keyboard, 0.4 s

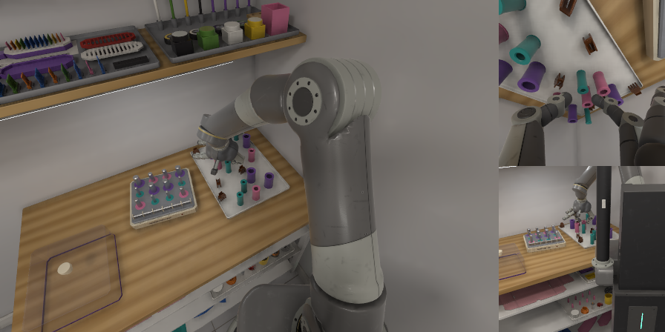R -90 670 624, 3 90 43, -95 -10 28, 35, tips 0 -30 176, 30 124 157, 0 28 178, -30 124 157. Base. Camera 778, 0 75 66, 100 0 0

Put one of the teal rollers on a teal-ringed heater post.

> d1 w12 k6 q23 j4
